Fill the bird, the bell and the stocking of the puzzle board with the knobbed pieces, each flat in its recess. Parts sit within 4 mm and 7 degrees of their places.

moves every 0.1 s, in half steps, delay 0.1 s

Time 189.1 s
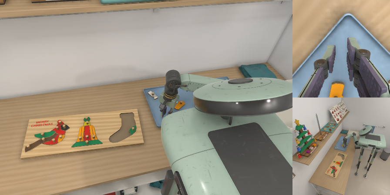C546 R544726443499600500416499554019e631681425

R613498547e560494396
R610498547502504499500e546486401
R610500547e535498416
R610500547500502497500e527498428
R610500547500504497500e518484433
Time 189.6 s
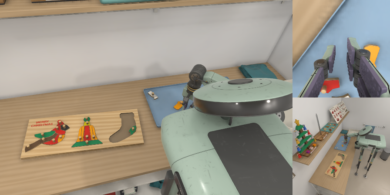C546 R577726457499600499418500557019e644680400

R612502548502504499500e513494446
R612502548
R613504547502502499500
R609504545500504497500e503492479
R612504548500504497500e497472484
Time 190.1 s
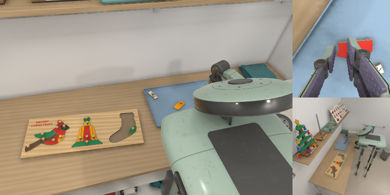C546 R605726468499600499420500559019e647681389

R610504547502504499500
R606506545
R601508545502502499500
R584510538500502497500
R567512531500502497500
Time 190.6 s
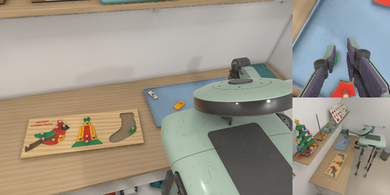C546 R634729480499600499421500562019e647681391

R544512523
R523512514
R509508508502502499500
R504504505
R501500502502500499500
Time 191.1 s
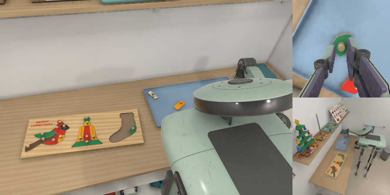C546 R639731482500600500422500562019e646683393

hold
hold
hold
R498518501
R497534500
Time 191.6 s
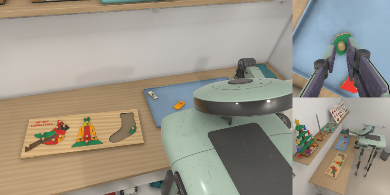C546 R639732482500600500422500562019e647683393

R499532498
R500518500
hold
R500502500
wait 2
R500502500500500500491
R500502500500500500491
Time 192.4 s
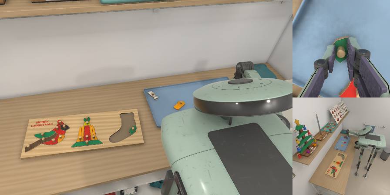C546 R639736482500600500422500562019e647686393

R500502500500500500491
R500502500500500500493
hold
hold
R500492500
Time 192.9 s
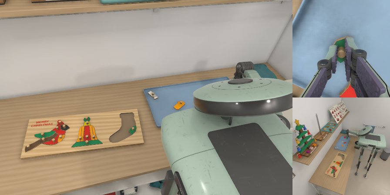C546 R639736482500600500422500562011e647686393

R500474500
R497460500
R493458498500502500500
R482468492500506500500
R464478484500510500500
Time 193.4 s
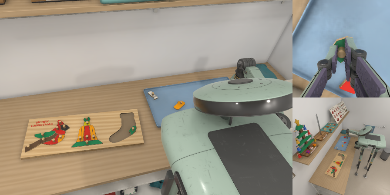C546 R638729482500600500422500563011e646681392

R443486475500514500500
R420492467498518501500
R405496459498524501500
R395496454498526501500
R390494451498528501500
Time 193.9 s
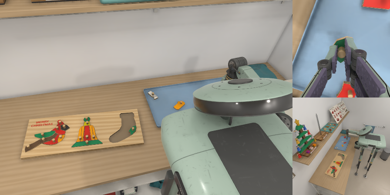C546 R618726473501600500434500575011e646677388

R387496450500528503500e492470494
R387498450500528503500
R387496450498528501500
R388496452498528501500e487476525
R385498452500528503500e489496542
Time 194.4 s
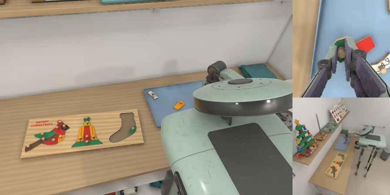C546 R588725460501600500456500590011e643668390

R387498450500528503500e486492547
R388498452498528501500e480494563
R388498452498528501500e474498576
R385500452500528503500e466500589
R387500450500528503500e457502596
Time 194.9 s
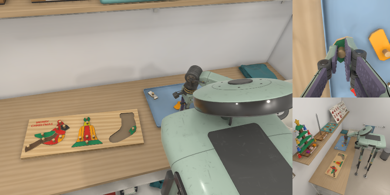C546 R558724447501600500481500598011e636667408

R387500450500528503500e441506608
R388502452498528501500e426506613
R385502452498528501500e408506616
R385502452498528501500e394508612
R384502450500528503500e377512606
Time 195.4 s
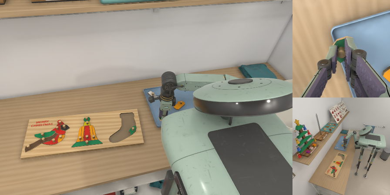C546 R525725432501600500509500600011e614667437

R384504450500528503500e368504589
R385504452500528503500e361500572
R384504450500530503500e353506560
R387504450498528501500e354508543
R387504453498528501500e353518533
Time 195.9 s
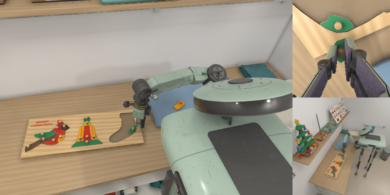C546 R497726420501600500533500594011e576668456

R394504455500526503500e366508514
R407508462500522503500e392494499
R425508470501518502500e414496493
R447508480501514502500e439516500
R468508488500508503500e461526505
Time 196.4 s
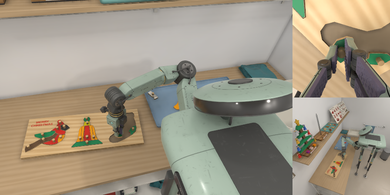C546 R473727409501600500552499586011e548669457

R485506495e483520505
Re493510501
R499500498
hold
hold
